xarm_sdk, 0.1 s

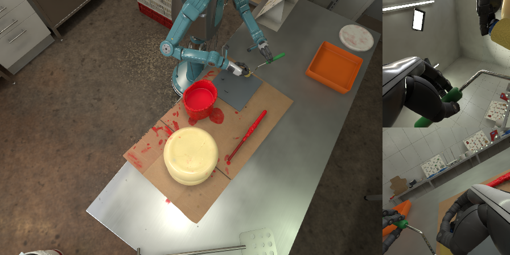R 415 -327 126, 67 66 -35, 71 -71 1, 0, tips 18 40 106, 19 51 107, 6 43 70. L 524 -234 136, 70 -66 -26, 15 50 -85, 16, tips 16 -30 124, 22 -60 125, 4 -61 125. Base. Camera 336 -1195 1160, -9 35 -93, 94 35 4
right.set_servo_cartesian([415.5, -327.3, 126.4, 178.7, -69.8, 46.1])
right.set_gripper_position(0)
right.move_thumb(17.5, 40.0, 106.0)
right.move_index(19.2, 51.1, 107.4)
right.move_middle(6.0, 43.3, 69.5)
left.set_servo_cartesian([523.8, -234.0, 136.2, -107.2, 27.0, -141.1])
left.set_gripper_position(140)
left.move_thumb(15.8, -29.5, 123.9)
left.move_index(21.7, -60.1, 125.3)
left.move_middle(4.4, -60.6, 124.9)
base.move(0.0, 0.0, 0.0)

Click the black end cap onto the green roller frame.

right.set_servo_cartesian([416.1, -325.4, 129.4, 178.7, -69.8, 46.1])
right.move_thumb(17.5, 41.9, 104.6)
right.move_index(19.3, 49.1, 106.2)
right.move_middle(5.9, 44.1, 68.6)
left.set_servo_cartesian([523.6, -234.3, 135.9, -107.2, 27.0, -141.1])
left.set_gripper_position(10)
left.move_thumb(17.6, -50.3, 116.9)
left.move_index(20.6, -47.4, 120.8)
left.move_middle(4.6, -52.4, 121.3)
base.move(-0.1, 0.0, 0.0)
